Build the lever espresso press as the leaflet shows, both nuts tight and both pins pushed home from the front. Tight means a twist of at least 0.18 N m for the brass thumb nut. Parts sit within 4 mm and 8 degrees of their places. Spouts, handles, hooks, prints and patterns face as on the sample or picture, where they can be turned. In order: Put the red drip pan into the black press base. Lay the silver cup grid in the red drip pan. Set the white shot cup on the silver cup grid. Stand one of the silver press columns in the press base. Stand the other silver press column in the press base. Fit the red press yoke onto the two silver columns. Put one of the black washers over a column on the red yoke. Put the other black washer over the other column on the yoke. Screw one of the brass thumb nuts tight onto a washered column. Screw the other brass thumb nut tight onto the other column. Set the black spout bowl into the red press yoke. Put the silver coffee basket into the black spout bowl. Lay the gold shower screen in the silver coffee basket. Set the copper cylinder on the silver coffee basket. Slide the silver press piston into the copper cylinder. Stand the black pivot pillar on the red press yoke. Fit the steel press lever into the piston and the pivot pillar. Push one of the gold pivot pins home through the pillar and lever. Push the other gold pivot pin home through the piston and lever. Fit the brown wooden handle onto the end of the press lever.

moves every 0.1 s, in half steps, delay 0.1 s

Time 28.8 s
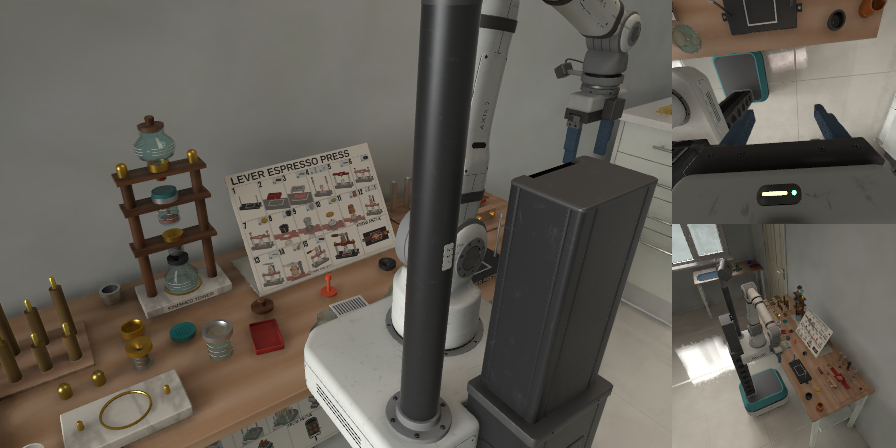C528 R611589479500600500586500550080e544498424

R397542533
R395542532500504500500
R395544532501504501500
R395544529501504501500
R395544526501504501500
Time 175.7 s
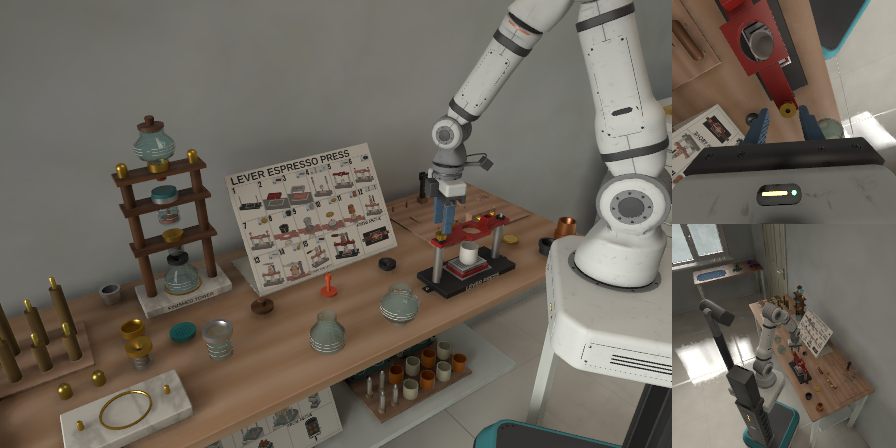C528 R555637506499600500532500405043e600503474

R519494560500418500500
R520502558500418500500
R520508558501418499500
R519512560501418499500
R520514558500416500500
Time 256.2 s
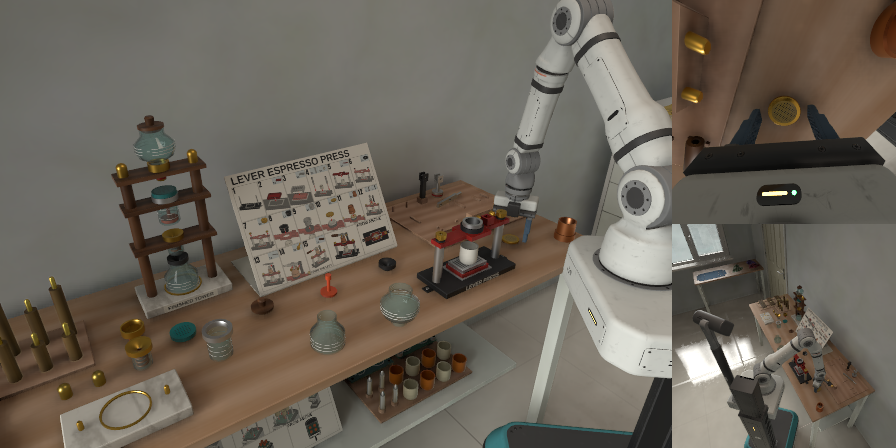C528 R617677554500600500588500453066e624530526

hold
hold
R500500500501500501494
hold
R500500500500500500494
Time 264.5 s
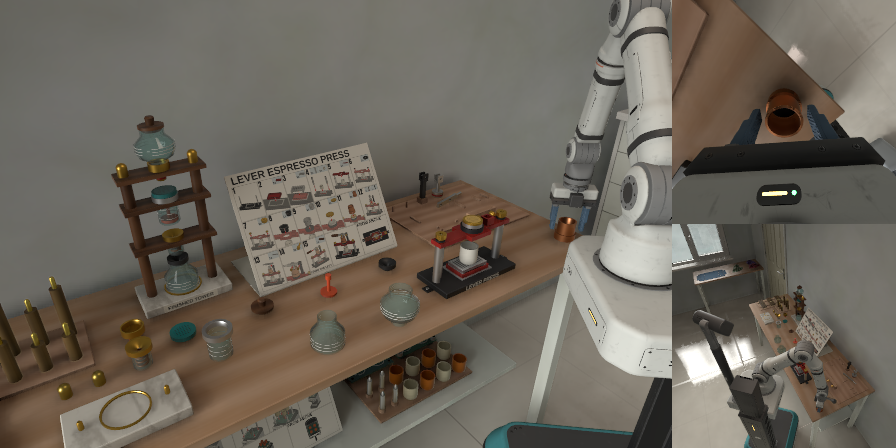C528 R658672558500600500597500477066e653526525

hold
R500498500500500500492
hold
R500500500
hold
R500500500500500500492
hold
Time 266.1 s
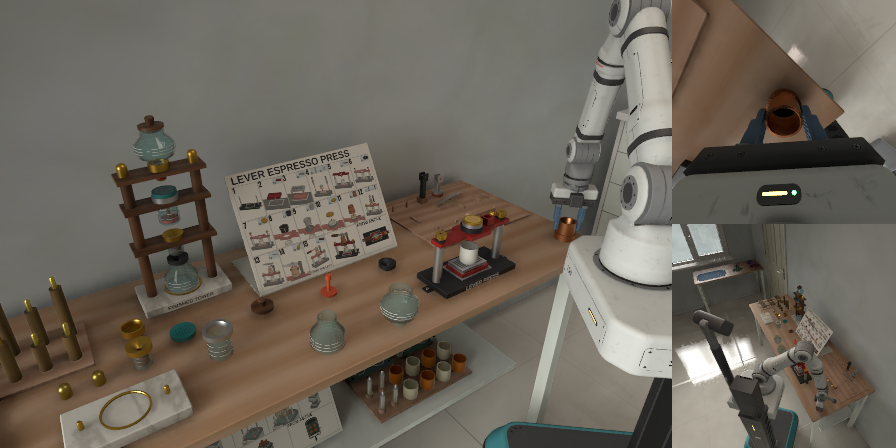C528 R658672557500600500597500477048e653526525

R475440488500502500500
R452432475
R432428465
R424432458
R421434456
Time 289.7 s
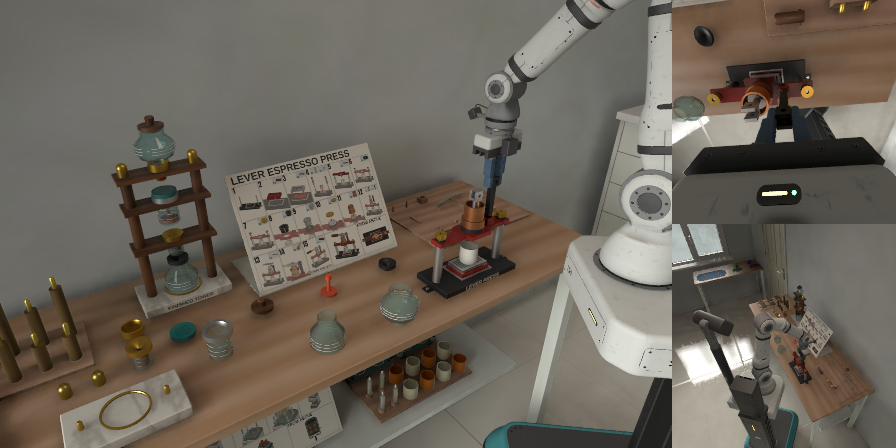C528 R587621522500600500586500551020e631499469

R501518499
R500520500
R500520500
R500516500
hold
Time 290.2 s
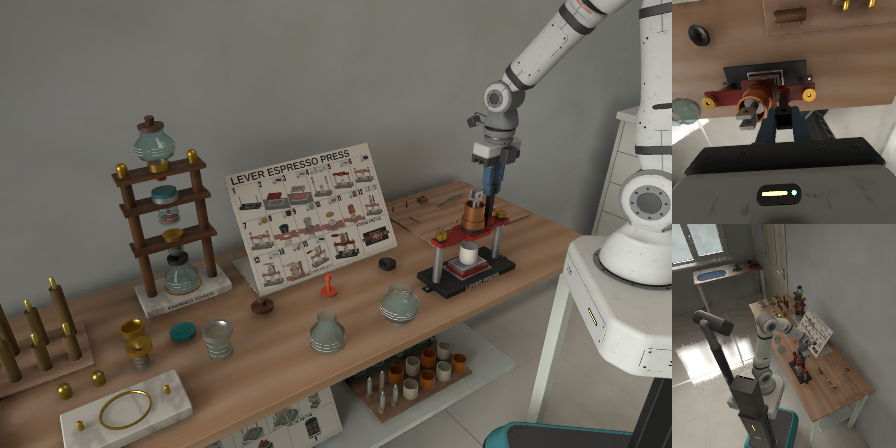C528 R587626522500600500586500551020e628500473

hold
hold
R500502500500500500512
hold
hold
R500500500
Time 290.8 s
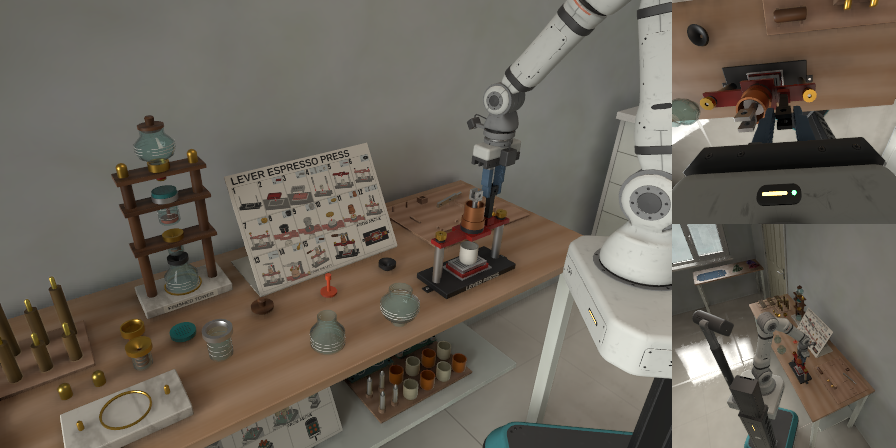C528 R587626522500600500586500551031e628500473

hold
hold
hold
hold
hold
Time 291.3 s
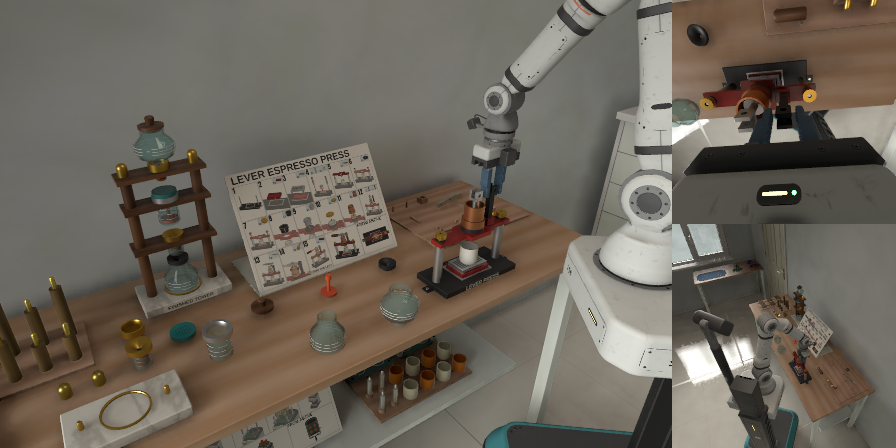C528 R587626522500600500586500551032e628500473

hold
hold
R500476500
R500452506500496500500
R499440531500482500500
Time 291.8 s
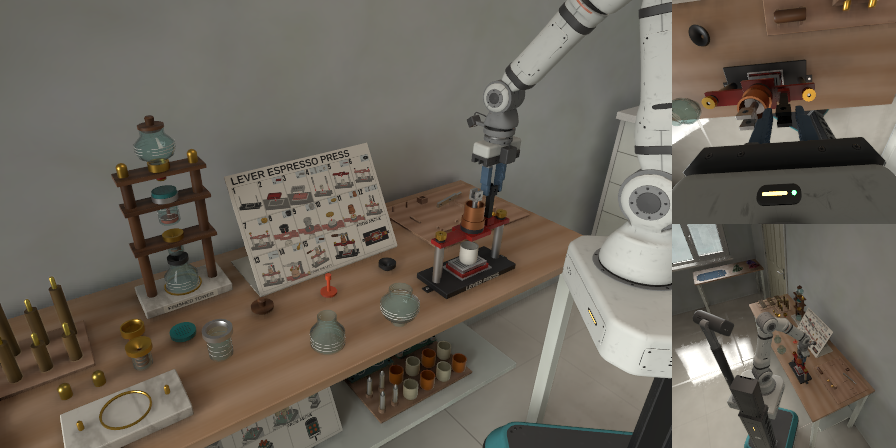C528 R587621522500600500585500552032e630499470

R495452563500464500500
R492484592500450500500
R492516604500442500500
R494544605500442500500
R492560601500444500500
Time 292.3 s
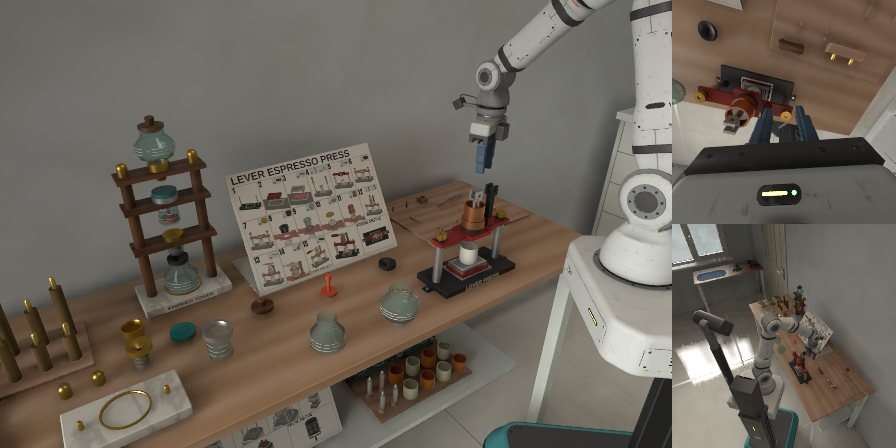C528 R586618541499600500560501580032e627501478

R492566598500444500500
R493568597501444501500
R493568597501444501500
R493568597503446500500
R492568598503446500500
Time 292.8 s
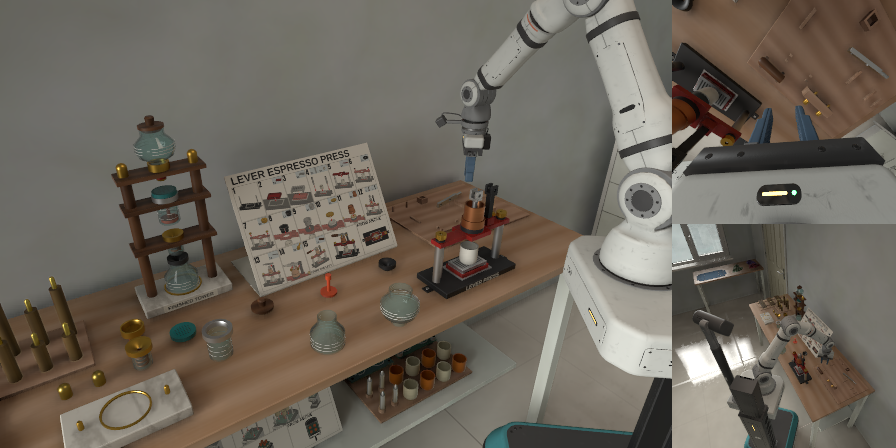C528 R584637569499600499511501599032e616516507

R493568597503446500500
R495568598500444500500
R493568597500444500500
R492568598501446501500
R493568597503446500500
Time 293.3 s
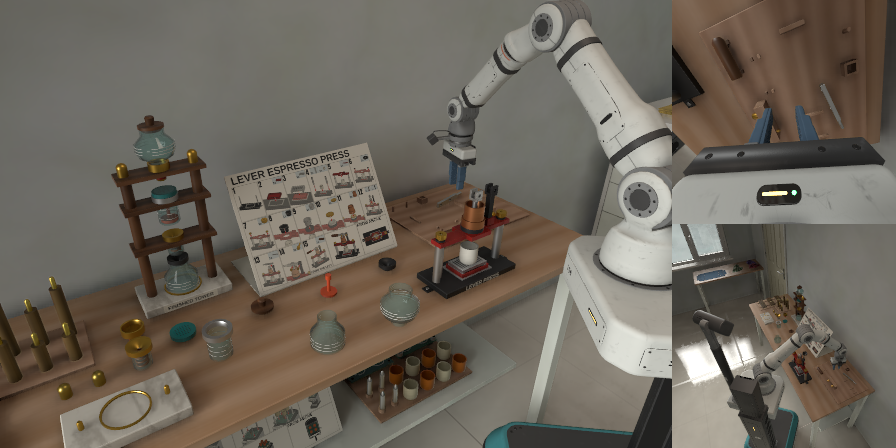C528 R583654594500600499463501593032e612536528

R493566594503448500500
R494560587501452501500
R493546567501462501500
R495532544500474500500
R497516521
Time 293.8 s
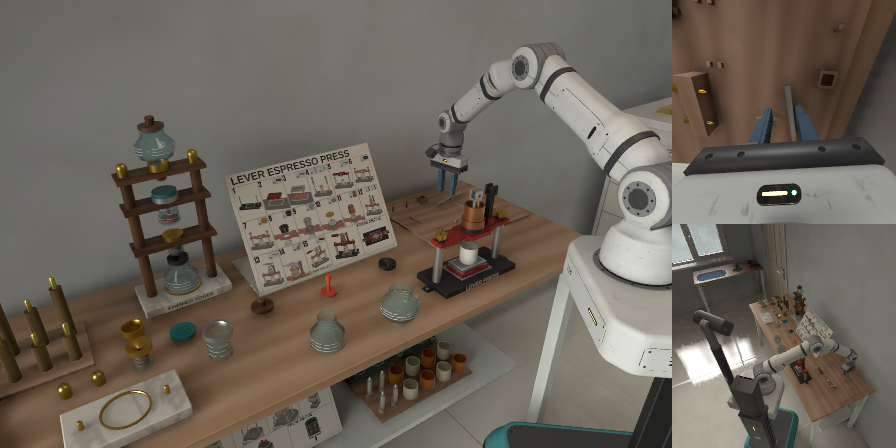C528 R582667613500600499431501573032e610557540

R500506508503496500500
hold
hold
R500512500
R500526500501502499500
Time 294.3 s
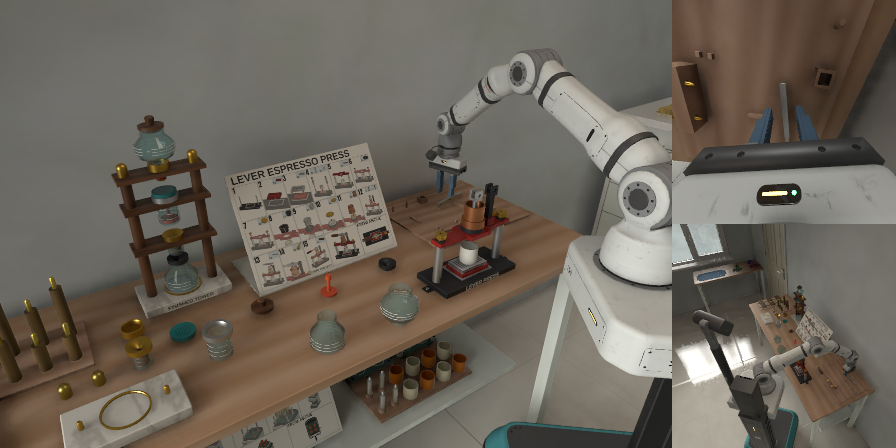C528 R582669614500600500430500571032e610559541

R500534500
R497532500
R500526500
R500518500
R500508500
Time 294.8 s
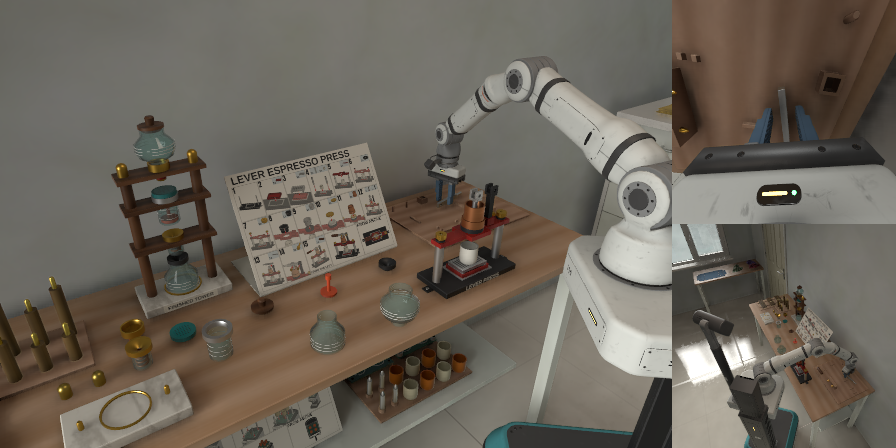C528 R582676614501600501431500572032e609563542

hold
hold
hold
R500500500500500500468
hold
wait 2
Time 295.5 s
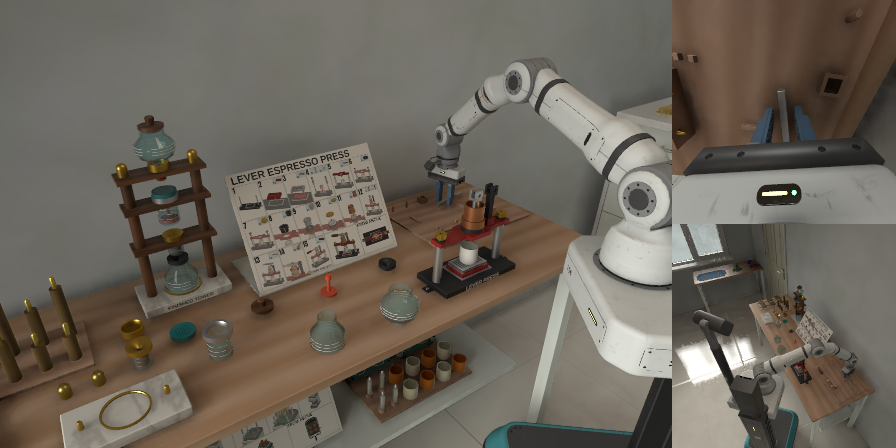C528 R582676614501600501431500572024e609564542

hold
hold
hold
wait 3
R501480499
R501458496500504500500
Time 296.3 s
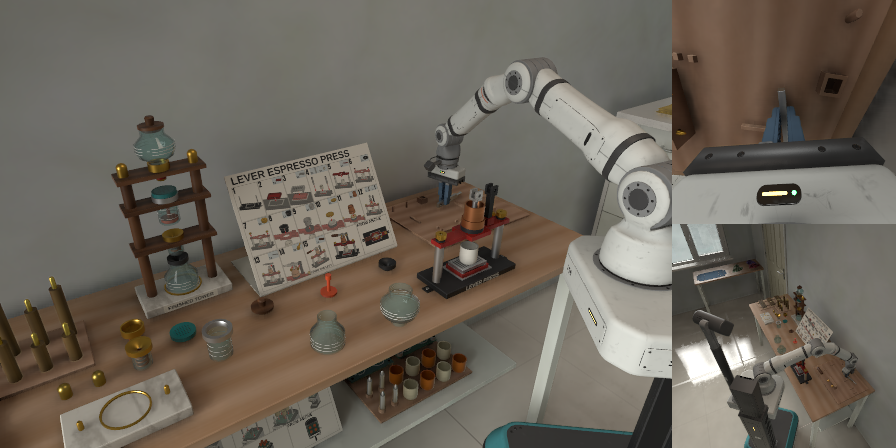C528 R582676614501600501431500572008e609563542

R503436479500526500500
R504430457500548500500
R504428442501566501500
R504430433500574500500
R505432432499578501500
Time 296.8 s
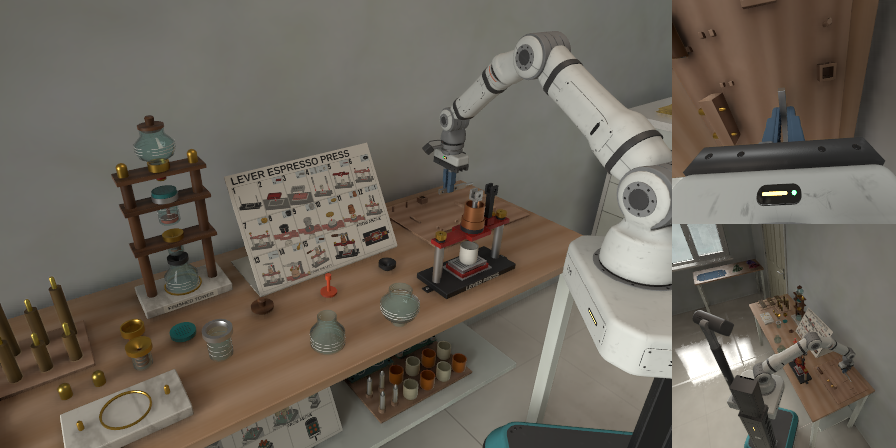C528 R583659603500600501467499594008e611544533

R505432432499578501500
R505432432500578500500
R504432430500580500500
R504432430500580500500
R505432432499578501500
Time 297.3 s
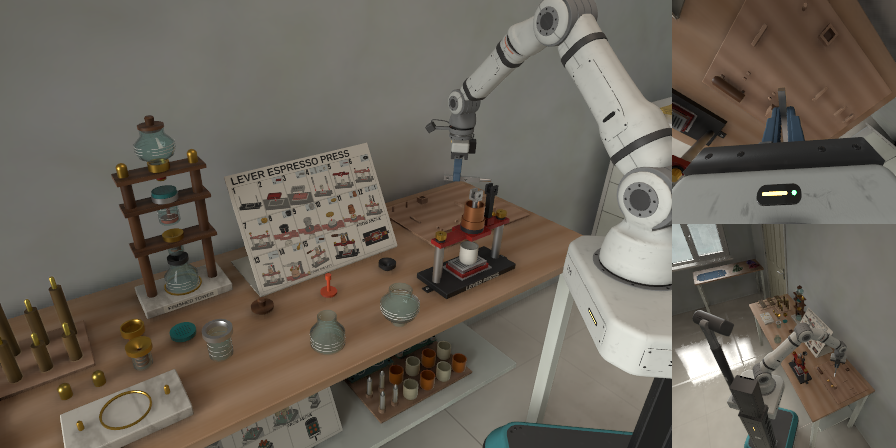C528 R583641585500600502536499593008e614525518

R507432433497578500500
R505434432497578500500
R504434433500578500500
R504434433500580500500
R505436432500580500500
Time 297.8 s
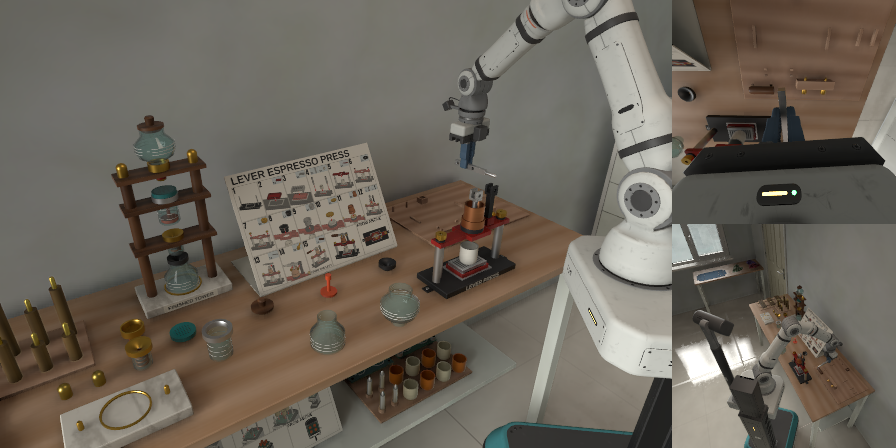C528 R585624568500600501588499548008e619511500

R505440432499578501500
R505450432499578501500
R504462433497578500500
R504480433499580499500
R504492433499580499500
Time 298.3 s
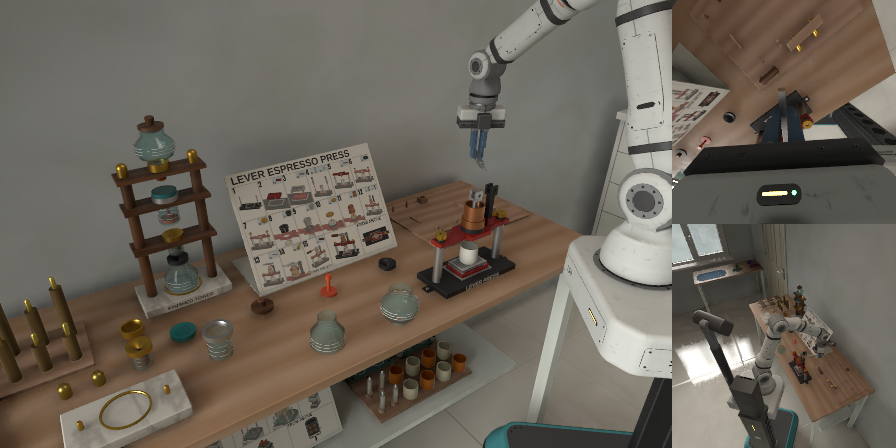C528 R585613550500600501598500481008e625503484

R505500432500578500500
R505504432499578501500
R505508435499574501500
R504510442500568500500
R502510456500554500500
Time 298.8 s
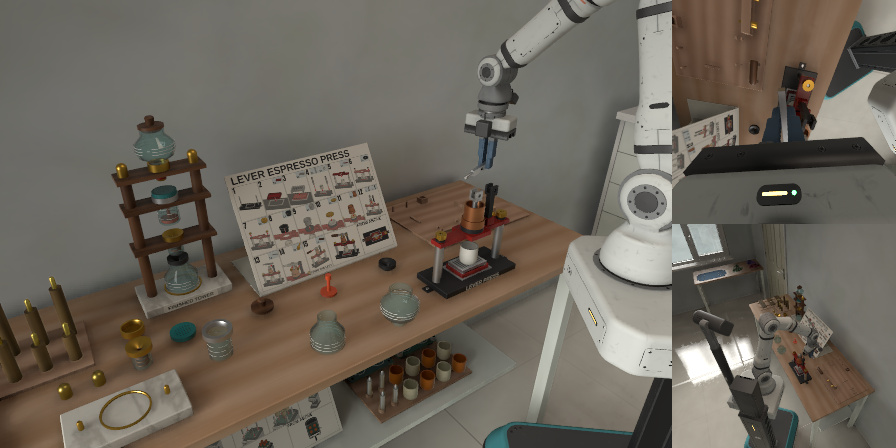C528 R586614535500600500569500428008e629500475

R501506469500536500500
R501502484499518501500
hold
hold
hold
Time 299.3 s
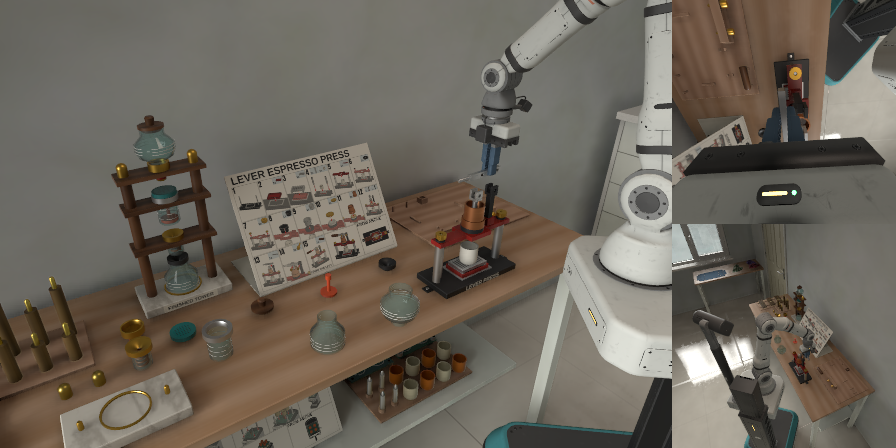C528 R586615529499600500551500414008e631499471

R494498486499500501500
R490498472496500504500
R485498462496500507500
R484500461496500507500
R484502464496498507500
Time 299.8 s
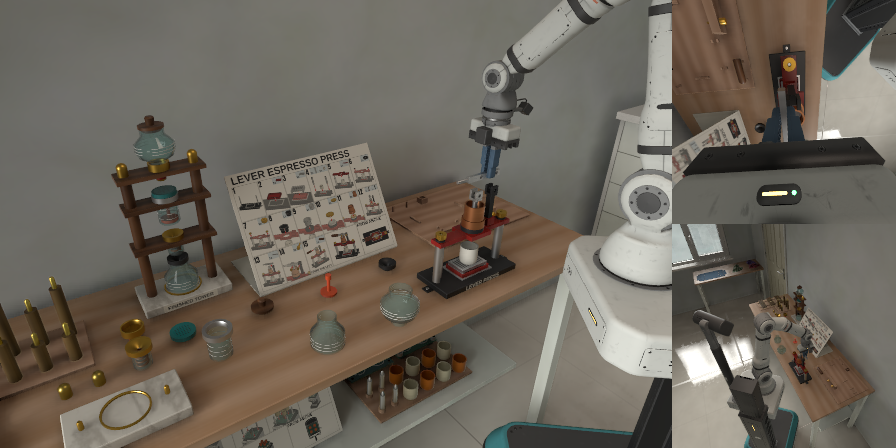C528 R584615524496600498551500414008e632498469

R487504469496498507500
R492508482
R497512492
hold
R500504500
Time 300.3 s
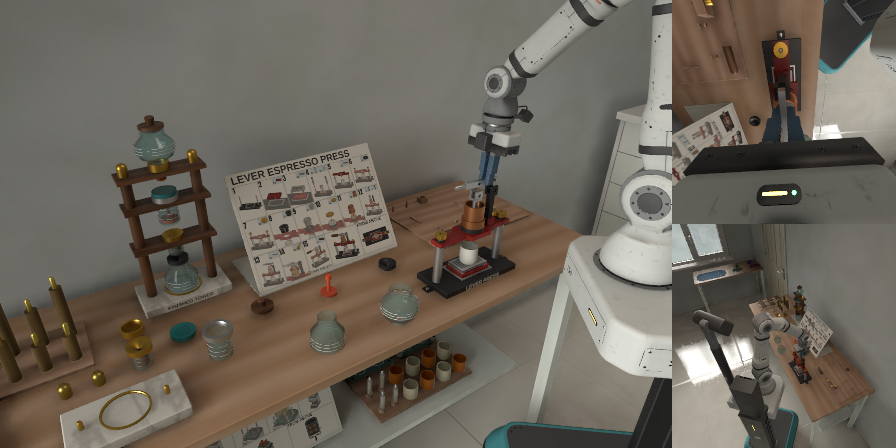C528 R581617519493600496552501415008e632498467

hold
hold
R500502500
R500504500497500500500
R500506500
R499508501
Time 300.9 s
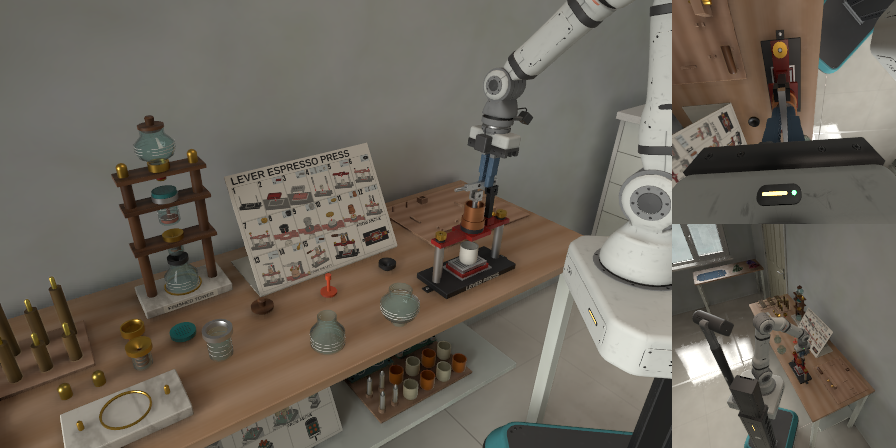C528 R582618518492600495552500415008e632498468

R500508500
R500508500
hold
hold
hold
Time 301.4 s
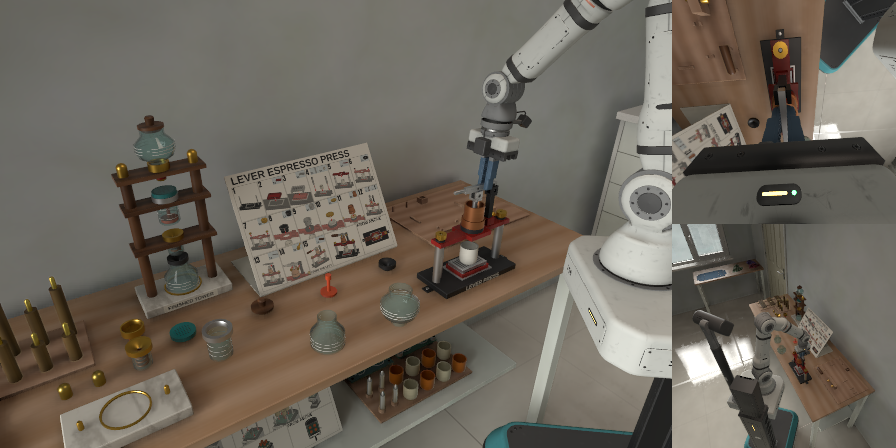C528 R581620519492600495552500415008e630499469

R500504500503500497500
R500508500505500494500
R500512500505500491500
R500510500505500491500
R500512500
R500510500503500497500
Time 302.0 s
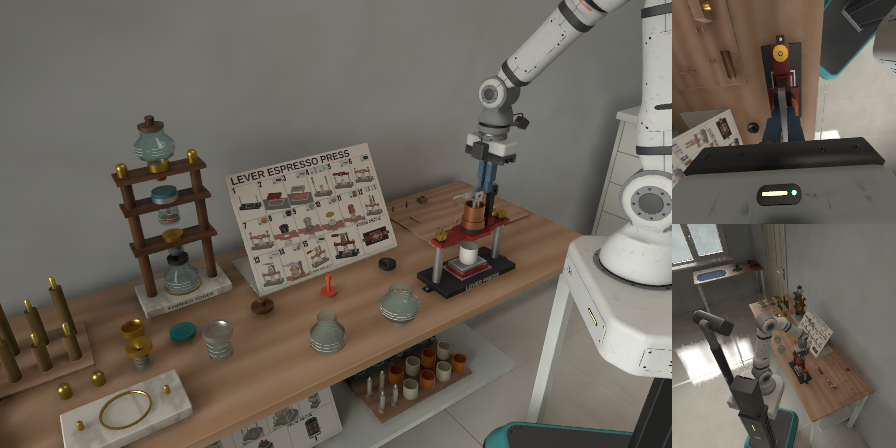C528 R581623519499600499552500415008e628499471

R501508499
hold
hold
R500502500500500500513
hold
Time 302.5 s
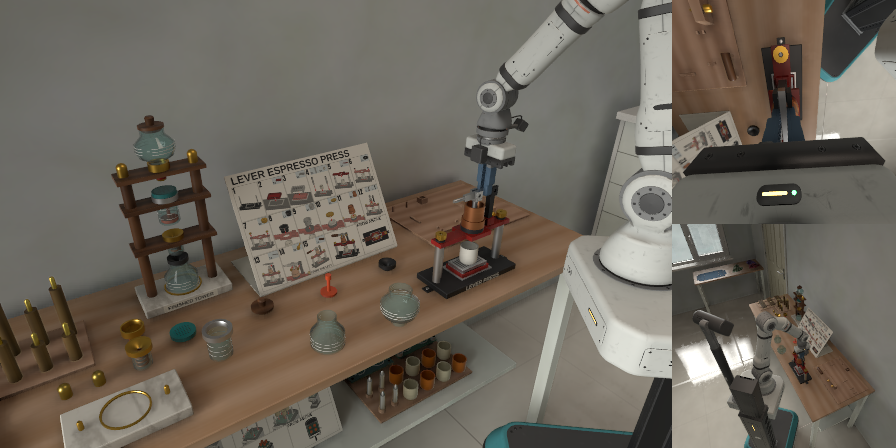C528 R581624519499600500552500414008e627499471

hold
hold
hold
hold
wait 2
R500476500500500500512
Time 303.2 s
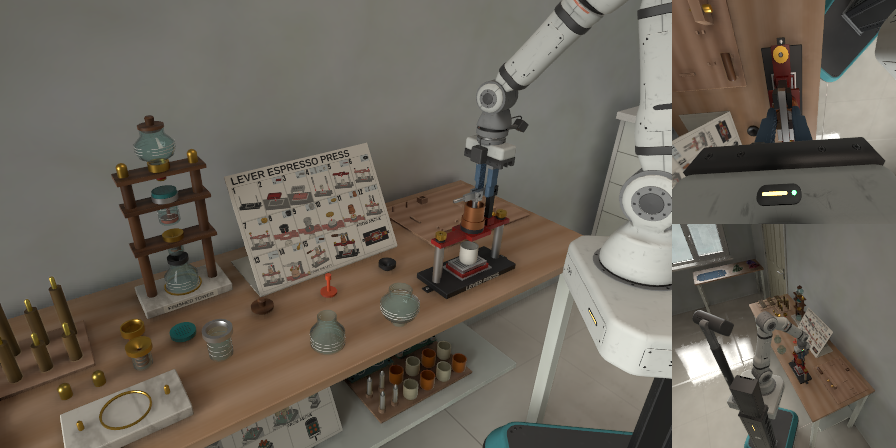C528 R581624519499600500552500414021e627499471

R502454504500496500500
R512448535500472500500
R522462568501444501500
R527486592503428500500
R530510595503424500500
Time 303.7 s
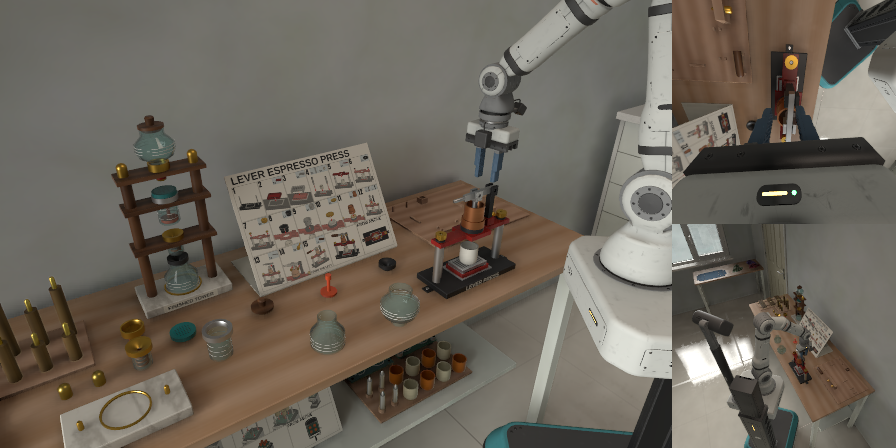C528 R584615528498600500572501431033e630499471

R530542586504428498500
R526568578504436501500
R522584571504442501500
R522588568504444498500
R522588568504444498500
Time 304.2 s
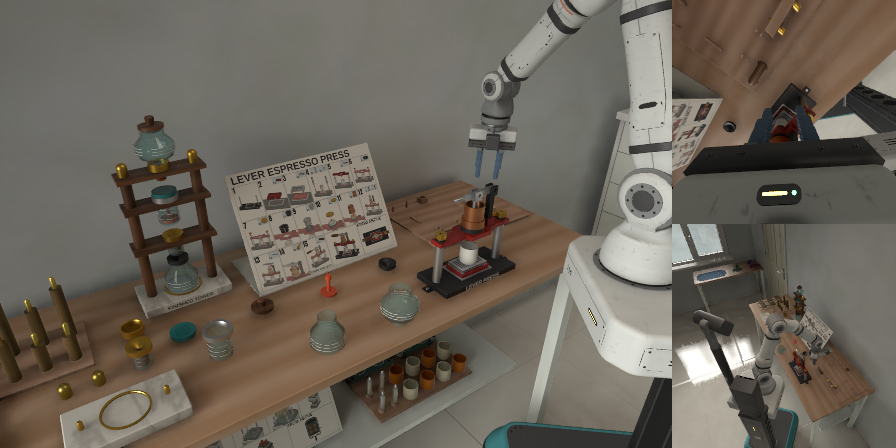C528 R592629549498600502598503482033e624506491

R520588567506444500500
R522588565506446500500
R522588565504446498500
R520584564504448498500
R517576559504452498500
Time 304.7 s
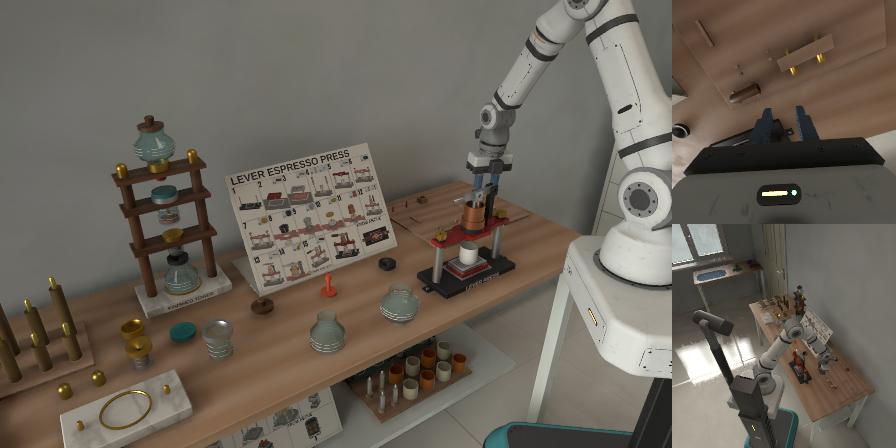C528 R598652566497600504595501530033e620520514

R514558545504464498500
R510538531503476500500
R506518514503486500500
hold
hold
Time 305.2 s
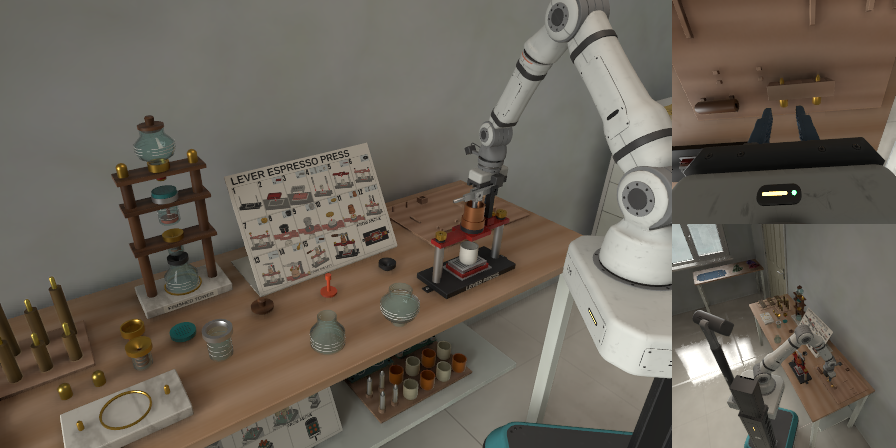C528 R600663575497600505585500552033e619527522

hold
R499518501500502500500
R497534500
R497546500
R499544501
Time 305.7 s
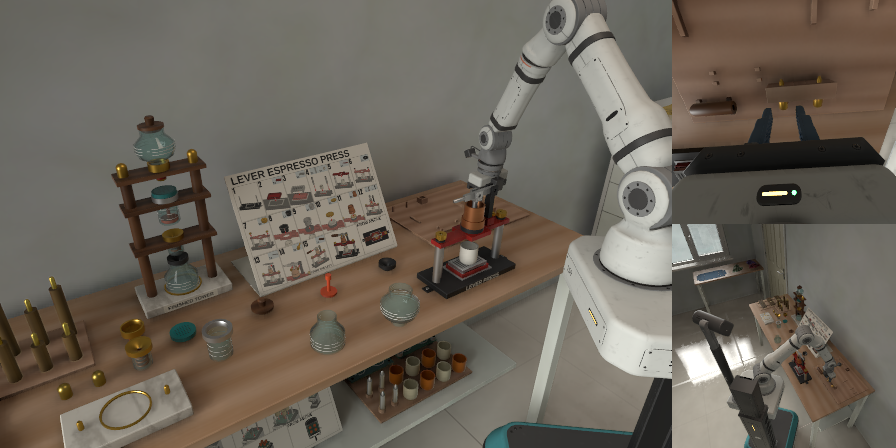C528 R600668575497600506586500552033e618531525

R500536500
R500526500
R500512500
hold
hold
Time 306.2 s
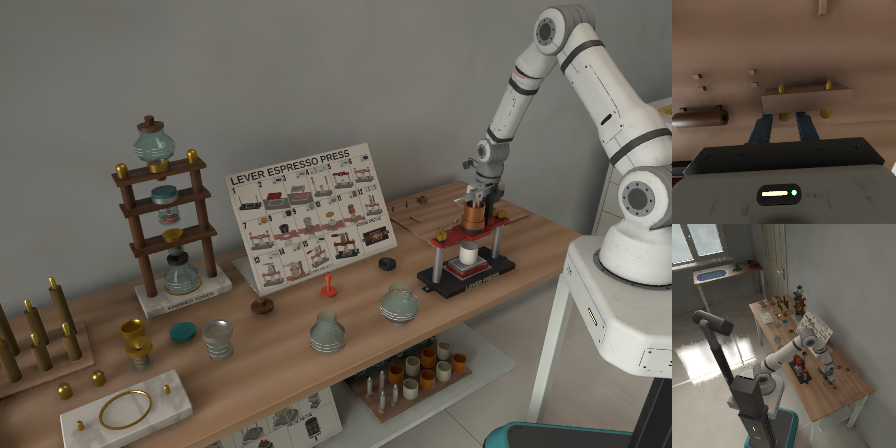C528 R600675575497600506586500552033e617535528

R500500500500502500467
hold
hold
hold
hold
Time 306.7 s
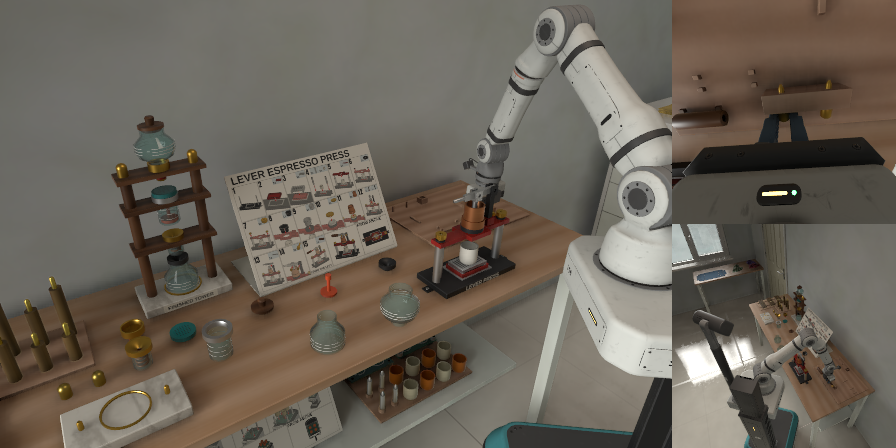C528 R600675575497600506586500551014e617535528

hold
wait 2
R510498482494500497500
R521496465491500495500
R525496461491500495500
R521496468494500497500
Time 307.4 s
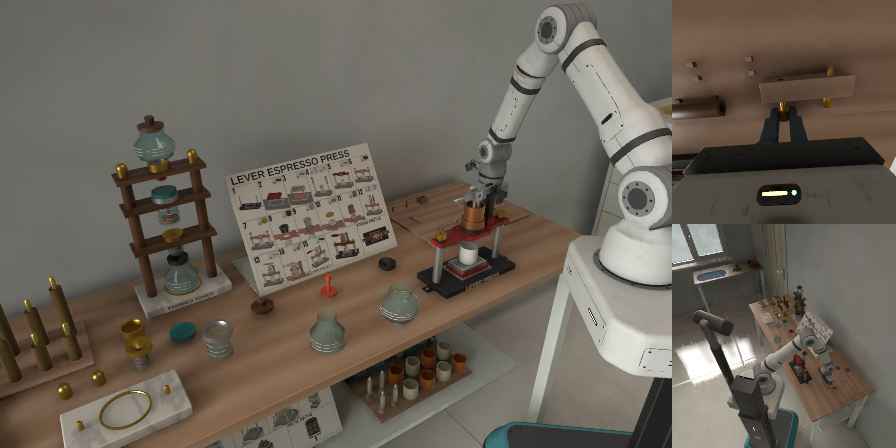C528 R603674569499600502586500551013e618533527

R517488472
R515472468
R512444454
R507420442
R505408435
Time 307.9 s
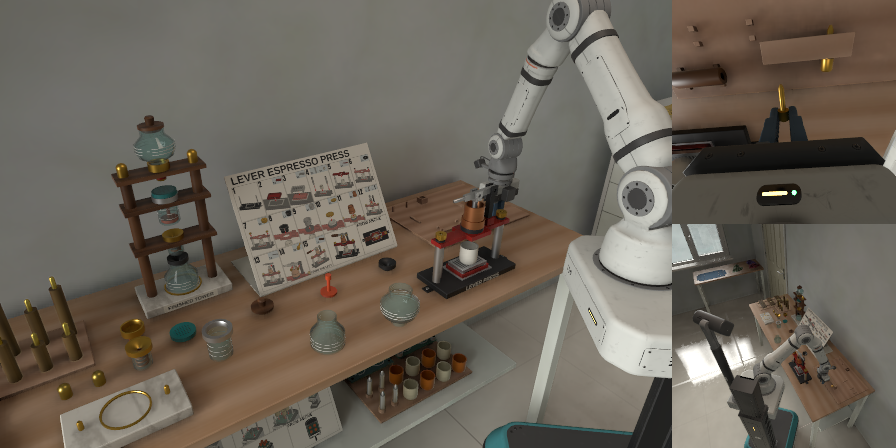C528 R606666561500600501586500551013e620527522

R505406432
R505404432
R504404430
R504406428
R505410423
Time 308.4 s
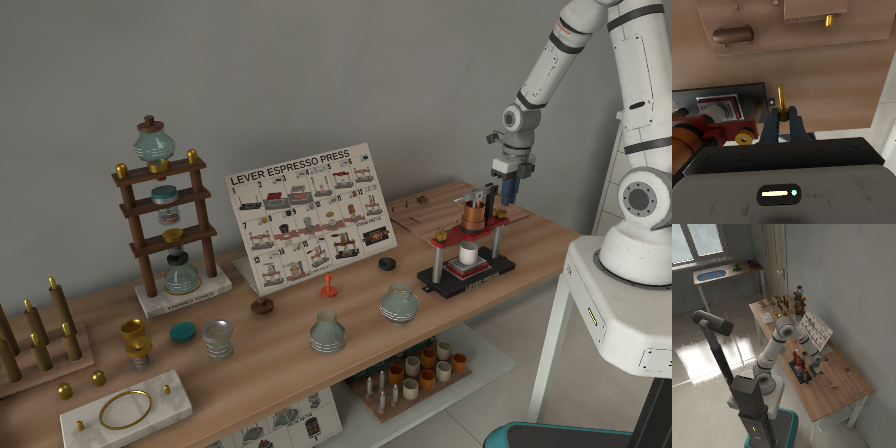C528 R607639541500600501586500551013e628505491

R506416419
R507420415
R506426416
R505432420
R504448439
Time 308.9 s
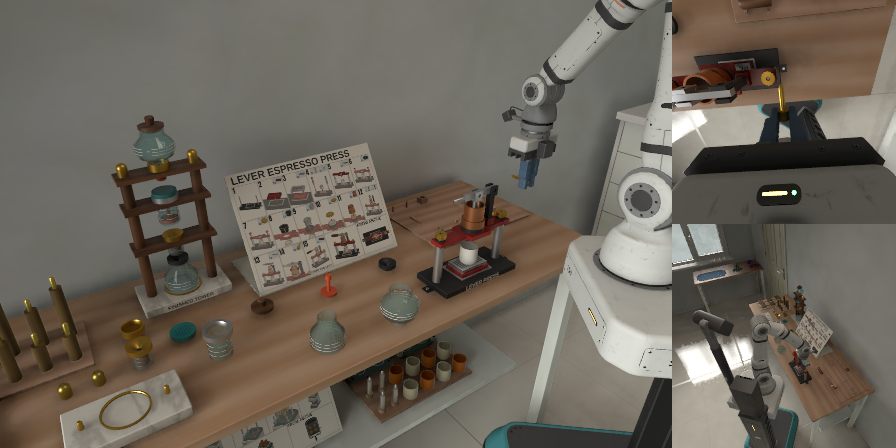C528 R609619520500600501586500551013e641497459

R502464459
R499484480
R498494493
R500500500
hold
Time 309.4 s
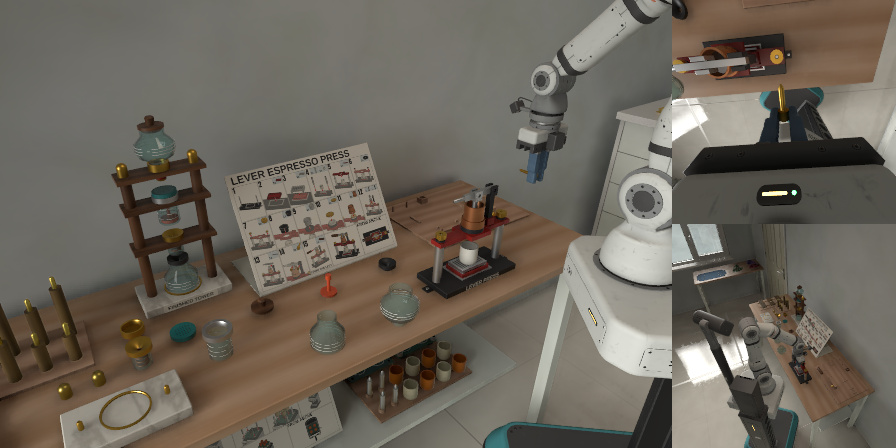C528 R609614514500600500586500551013e645497451

R499502499
R485512492
R471524484
R459536479
R455540475
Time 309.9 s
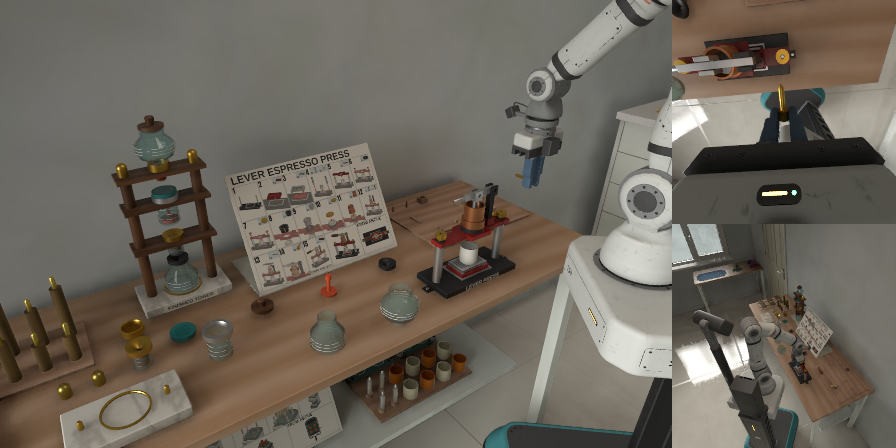C528 R605618512500600500586500551013e644497454

R456538477
R461532481
R471520496
R482508511
R488500519
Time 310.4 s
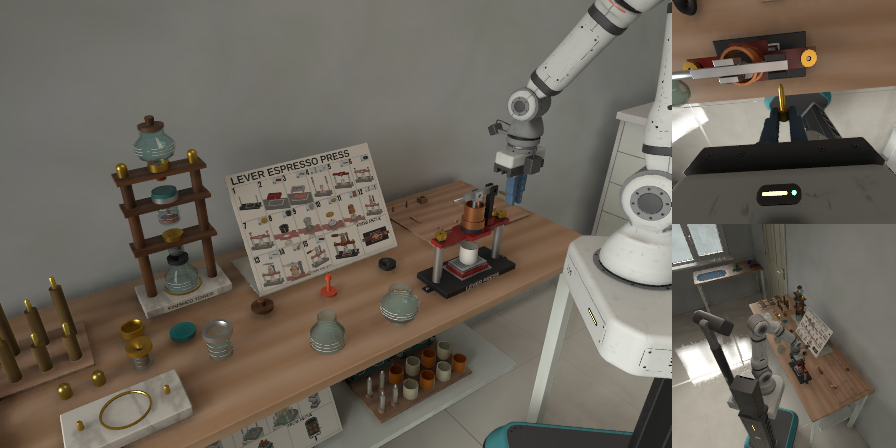C528 R595626509500600500586500551013e636497463

R490500518
R488498516
R491500516499500499500
R495500512
hold
